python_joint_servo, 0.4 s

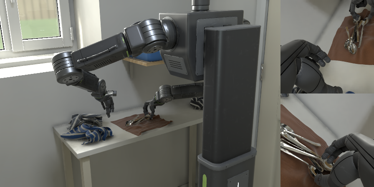R joints 20 21 -61 93 -18 -60 69, 490 -47 840, 23 0 -97, 97 4 23, 30, tips 13 18 104, 20 60 105, 5 60 105, -8 34 56, -18 33 50. L joints 56 61 -92 105 58 -24 16, 470 192 912, 0 -12 -99, -77 64 -7, 50, tips 12 -8 104, 18 -70 105, 3 -71 105, -10 -72 102, -23 -73 92. Torso joints 852. Base. Camera -798 792 1420, 82 -50 -29, -53 -85 -3
right.servo_j([0.354, 0.375, -1.068, 1.627, -0.322, -1.051, 1.211])
right.gripper.move(0.030)
right.move_thumb(0.013, 0.018, 0.104)
right.move_index(0.020, 0.060, 0.105)
right.move_middle(0.005, 0.060, 0.105)
right.move_ring(-0.008, 0.034, 0.056)
right.move_little(-0.018, 0.033, 0.050)
left.servo_j([0.984, 1.061, -1.601, 1.825, 1.019, -0.411, 0.286])
left.gripper.move(0.050)
left.move_thumb(0.012, -0.008, 0.104)
left.move_index(0.018, -0.070, 0.105)
left.move_middle(0.003, -0.071, 0.105)
left.move_ring(-0.010, -0.072, 0.102)
left.move_little(-0.023, -0.073, 0.092)
torso.move(0.852)
base.move(0.000, 0.000, 0.000)

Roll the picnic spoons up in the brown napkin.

right.servo_j([0.343, 0.369, -1.069, 1.593, -0.342, -1.021, 1.228])
right.move_index(0.020, 0.061, 0.105)
right.move_middle(0.005, 0.061, 0.105)
right.move_ring(-0.008, 0.033, 0.055)
right.move_little(-0.017, 0.033, 0.050)
left.move_thumb(0.013, -0.008, 0.105)
left.move_middle(0.003, -0.070, 0.105)
left.move_little(-0.023, -0.074, 0.092)
